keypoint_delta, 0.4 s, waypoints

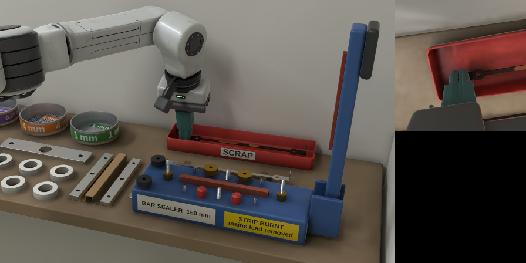R -9 582 1073, 5 98 20, 97 0 -23, 0. Camera 618, 1 48 88, 100 -3 0

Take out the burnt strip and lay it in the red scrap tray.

R500514501487500501513500495
